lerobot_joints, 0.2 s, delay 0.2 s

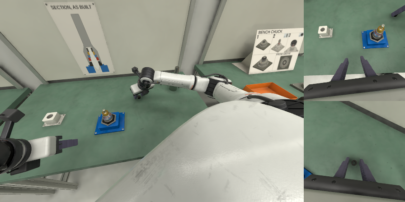R joints 47 53 -54 103 -136 75 51, 568 -311 821, 49 -6 -87, -13 -99 0, 42. L joints 57 40 -58 126 -127 93 46, 455 104 901, 41 -21 -89, -44 -90 0, 49. Torso joints 331. Base. Camera 130 -52 1300, 52 -45 -73, -65 -76 0
{"right_j1.pos": 47.2, "right_j2.pos": 52.8, "right_j3.pos": -54.1, "right_j4.pos": 103.1, "right_j5.pos": -136.3, "right_j6.pos": 75.4, "right_j7.pos": 50.6, "right_grip.pos": 33, "left_j1.pos": 56.7, "left_j2.pos": 39.6, "left_j3.pos": -58.3, "left_j4.pos": 126.0, "left_j5.pos": -126.5, "left_j6.pos": 92.7, "left_j7.pos": 45.7, "left_grip.pos": 38, "t1.pos": 331.5, "forward.pos": 0.0, "left.pos": 0.0, "turn_left.pos": 0.0}

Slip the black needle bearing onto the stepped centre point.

{"right_j1.pos": 47.1, "right_j2.pos": 52.9, "right_j3.pos": -54.1, "right_j4.pos": 103.3, "right_j5.pos": -136.4, "right_j6.pos": 75.4, "right_j7.pos": 50.7, "right_grip.pos": 1, "left_j1.pos": 56.7, "left_j2.pos": 39.6, "left_j3.pos": -58.3, "left_j4.pos": 126.0, "left_j5.pos": -126.5, "left_j6.pos": 92.7, "left_j7.pos": 45.7, "left_grip.pos": 38, "t1.pos": 331.5, "forward.pos": 0.1, "left.pos": -0.1, "turn_left.pos": 0.0}
